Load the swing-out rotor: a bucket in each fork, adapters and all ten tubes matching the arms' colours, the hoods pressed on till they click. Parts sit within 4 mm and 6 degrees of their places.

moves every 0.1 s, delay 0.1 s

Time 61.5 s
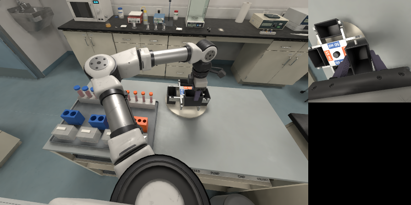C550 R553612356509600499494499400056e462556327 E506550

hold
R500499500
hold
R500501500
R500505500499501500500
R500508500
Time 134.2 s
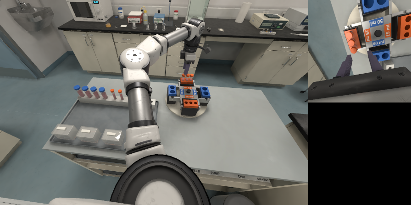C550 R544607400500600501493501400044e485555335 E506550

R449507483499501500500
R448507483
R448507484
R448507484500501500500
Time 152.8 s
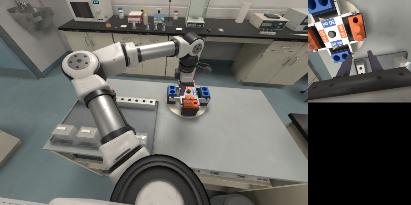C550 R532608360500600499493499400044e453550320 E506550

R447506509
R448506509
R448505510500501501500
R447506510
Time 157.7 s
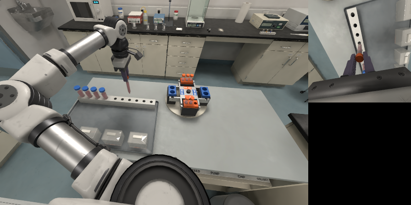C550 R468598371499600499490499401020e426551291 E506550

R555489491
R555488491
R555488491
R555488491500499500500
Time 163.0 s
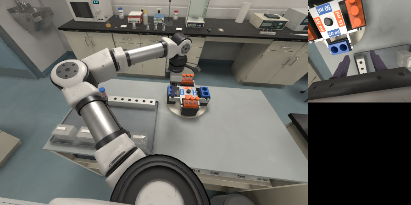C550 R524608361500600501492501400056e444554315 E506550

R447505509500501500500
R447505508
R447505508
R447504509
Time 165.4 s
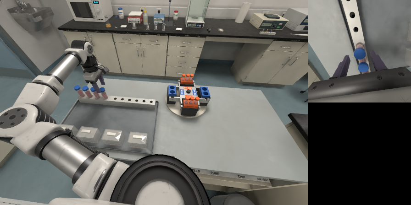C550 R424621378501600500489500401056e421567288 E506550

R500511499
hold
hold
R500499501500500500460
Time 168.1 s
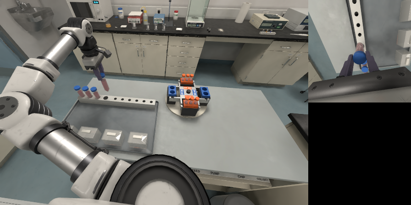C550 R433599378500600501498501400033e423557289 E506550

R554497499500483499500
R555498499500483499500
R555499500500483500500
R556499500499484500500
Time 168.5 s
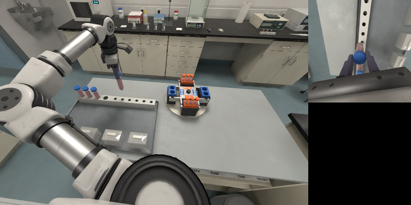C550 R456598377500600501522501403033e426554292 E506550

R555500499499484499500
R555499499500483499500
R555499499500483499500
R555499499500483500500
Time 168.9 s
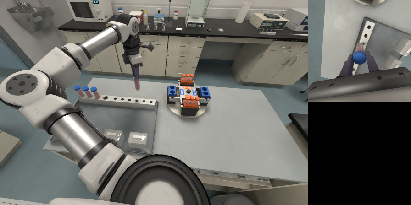C550 R477597377500600500543500410033e432550299 E506550

R555499499500484500500
R555499499500484500500
R555499499500483499500
R555499499500483499500
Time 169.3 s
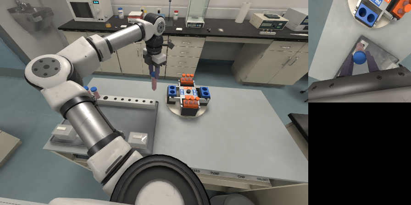C550 R500597377499600500563500423033e441546309 E506550

R555499499500484500500
R555499499500484500500e532505526
R555499499500483500500e533509526
R555500499500483499500
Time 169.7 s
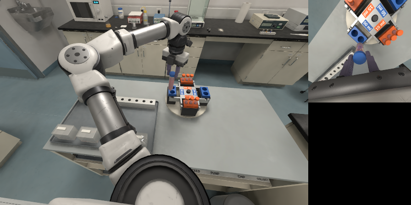C549 R527597376499600500582500443033e454544319 E506550

R555500499500484500500
R555499499500484500500
R555499499500483500500
R555499499500483500500
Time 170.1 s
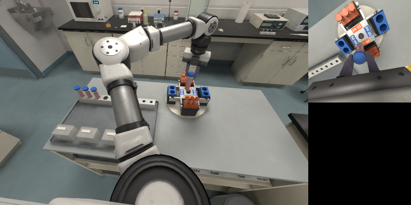C550 R550597376499600499594501465033e472544328 E506550

R555499499501484500500
R552500498501485499500
R540505499500488499500
R526509500500492500500
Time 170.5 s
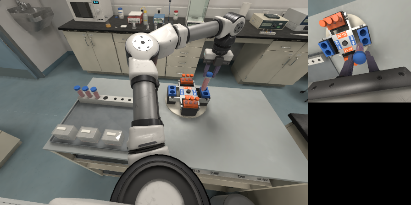C550 R573597375499600499599501488033e492543333 E506550

R512508500500496500500
hold
hold
hold
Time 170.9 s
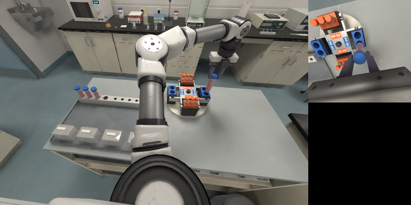C550 R577599375499600499600501493033e498545334 E506550

R500507500501500500500
R499514500502500501500
R499518499
R500518499
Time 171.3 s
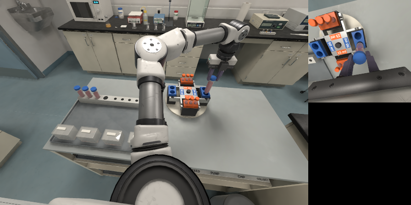C550 R577603375498600501600502493033e497546334 E506550

R500521500
R500525500
R499528500
R500528500
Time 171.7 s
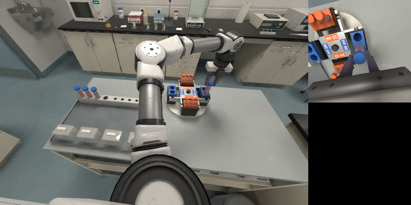C550 R577613375498600501600502493033e497550336 E506550

R500522500
R500515500
R500507500
R500502500
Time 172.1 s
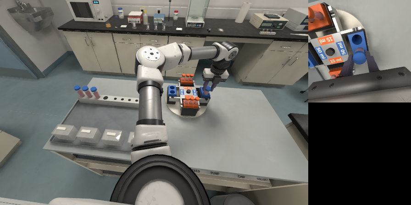C550 R577621375498600501600502493033e496554337 E506550

hold
hold
R500501500500500500513
hold
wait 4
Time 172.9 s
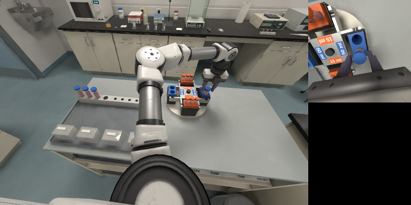C550 R577622375498600501600502493046e496554337 E506550

R499492500
R498479501
R493470501500499500510
R485469500500498500500
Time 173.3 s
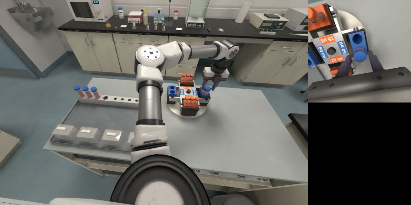C550 R577620375498600501600502493046e496552336 E506550

R472476501500494500500
R458485502500488500500
R449494501499485500500e456500491
R445500501499484500500e453510491
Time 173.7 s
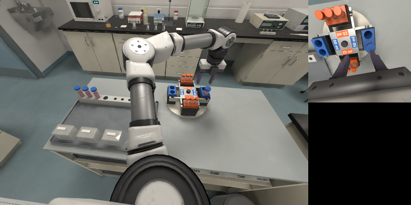C550 R565608376498600501600502503056e486546333 E506550

R444504502499485500500e453508487
R444504502500485500500
R444504501500485500500
R444504501500486500500
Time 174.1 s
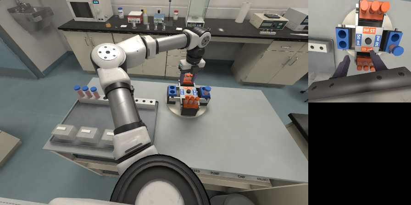C550 R542608376499600500597501525056e466548327 E506550

R444504502499486500500
R445504502499485500500
R444504502500485500500
R444504502500486500500
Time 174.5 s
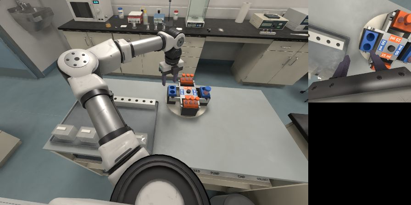C550 R518610376499600500589501546056e450548317 E506550

R444504502500486501500
R444504501500485501500
R444504501500485500500
R444504502500486500500
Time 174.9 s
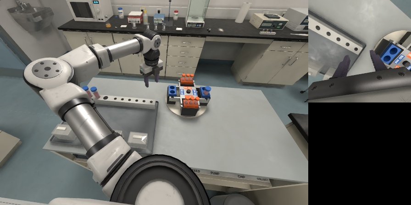C550 R494612377499600500577501564056e438548307 E506550

R445504502499486500500
R445504501499486500500
R444504501500485500500e485507481
R444504501501485500500
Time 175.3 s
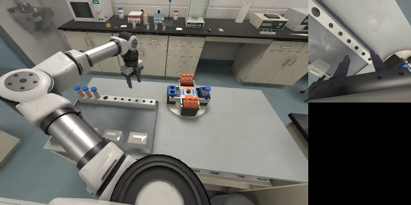C550 R470613378500600499562501579056e431549297 E506550

R444504501500486500500
R445504502500486500500
R445504502500485500500
R445504501500485500500
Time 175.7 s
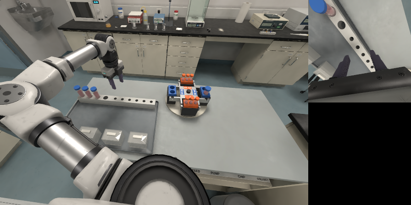C550 R446615378500600499543501590056e426552291 E506550

R444504500500485500500
R444504501500486501500
R450503502500487501500
R460503501500489500500
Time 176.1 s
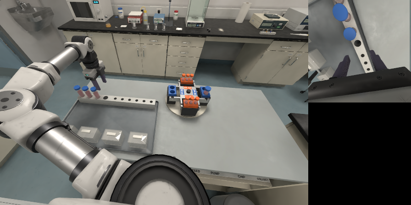C550 R423616379501600499522501597056e424555289 E506550

R474502501500493500500
R489501500
R498500500
hold
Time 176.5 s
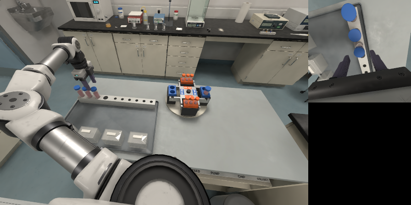C550 R411617379501600499511501599056e424557291 E506550

hold
R500509500501500501500
R500518500
R499521500
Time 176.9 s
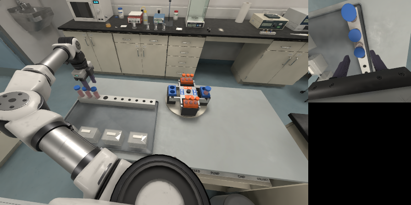C550 R411619379500600499512500599056e424557290 E506550

R500517500
R500510500
R500503500
hold
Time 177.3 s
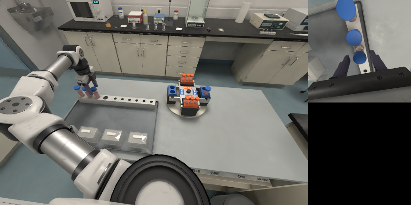C550 R411625379500600500512500599056e423560290 E506550

R500500500500500500460
R500500500500500500460
R500500500500500500460
hold
R500500500500500500460
R500500500500500500463
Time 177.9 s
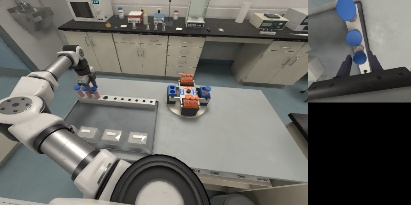C550 R410626379500600500512500599037e423560290 E506550

hold
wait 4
R500486500
R501472500
R501464500
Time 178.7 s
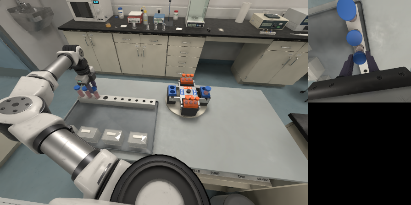C550 R410625379500600500512500599033e423559290 E506550

R501465500
R504465501
R509466500
R518469500500504500500
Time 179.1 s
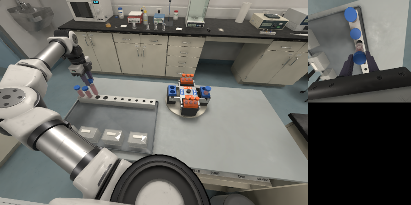C550 R411609379500600500512500599033e425552290 E506550

R528472501500508500500
R539479502500511500500
R549486502500513500500
R554491502500515500500
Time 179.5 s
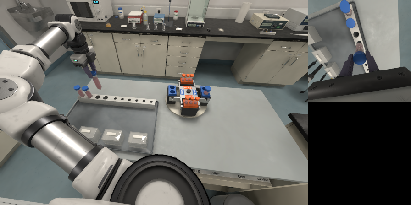C550 R423597380500600500521500598033e427546290 E506550

R554493502499515500500
R554494502499514499500
R554494502500514499500
R554494502500514500500
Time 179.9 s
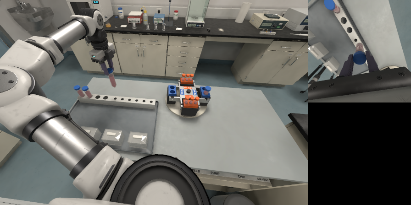C550 R445594380499600499542501591033e430542292 E506550

R555494502500514500500e508505517
R555494502500514499500e508512521
R554495501500514499500e512507521
R554494501500514500500e517500521
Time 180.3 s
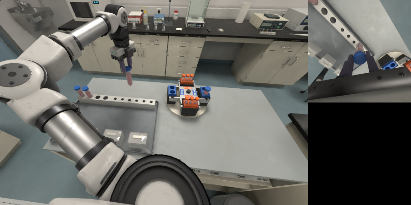C550 R469591381500600500560500580033e434543299 E506550

R554493501500514500500
R554493502500514500500
R554494502500514500500
R554494502500514500500
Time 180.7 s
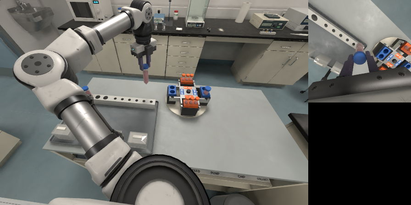C550 R489589382499600500574500568033e442542308 E506550

R554494502500514499500
R554493502500514499500
R554493502500514500500
R554494501500514500500
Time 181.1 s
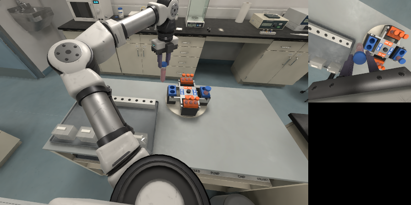C550 R515586383500600500587500548033e454541317 E506550

R554494501500514500500
R554494502500514500500
R555494502500514500500
R554494501500514500500
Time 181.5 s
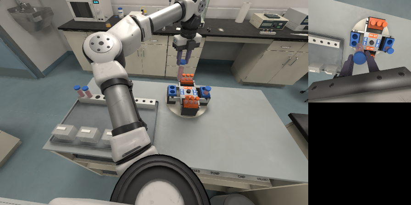C550 R535583383499600499595501532033e471540326 E506550

R554494501501514499500
R554496502501515499500
R552499502500515500500
R545508501500513500500
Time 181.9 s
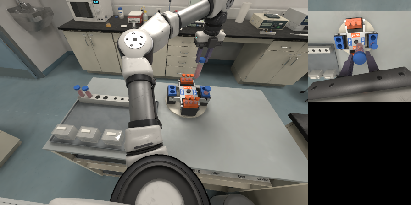C550 R562581384500600500600500508033e491541332 E506550

R535518501501510500500
R521527501
R511532500
R505531501
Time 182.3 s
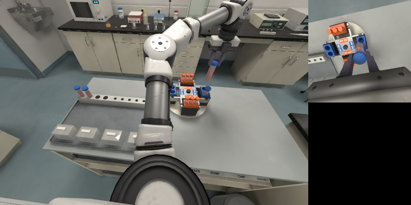C550 R577588385499600500600501493033e504545334 E506550

R501527500
R499516500
hold
hold
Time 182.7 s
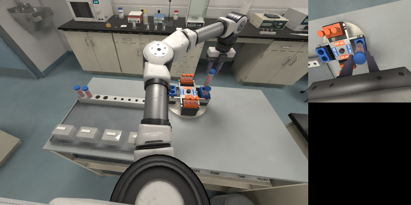C550 R578599385499600500600501493033e503550336 E506550

hold
hold
R501507500500501500500
R502514500
R501518500
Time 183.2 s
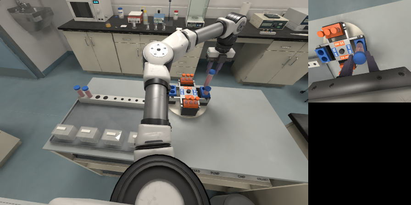C550 R578600385499600500600501493033e503551336 E506550

R500518500
R500522500
R500525500
R500528500
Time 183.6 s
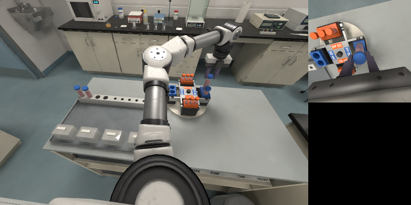C550 R578608385499600500600501492033e502554337 E506550

R499528500
R499523500
R500515500
R500507500
